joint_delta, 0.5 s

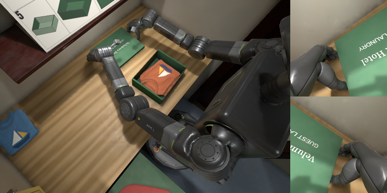R joints 47 9 -19 57 10 -64 20, 669 -208 26, 1 5 -100, 99 -13 0, 69, tips 13 9 125, 20 93 126, 4 92 125, -12 97 121, -27 97 106. L joints 58 0 -39 40 17 -56 29, 686 75 25, -1 -4 -100, -100 0 1, 79, tips 13 -1 125, 20 -93 125, 4 -95 125, -13 -96 122, -27 -97 106. Torso joints 322. Base. Camera 179 350 857, 18 -31 -93, -77 -63 6

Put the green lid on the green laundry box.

R485512504582505437503510t502492499i501501499m500503500r500500500 L478527503613497423517502t502501500i501499500m500500500r500500500 B500500500
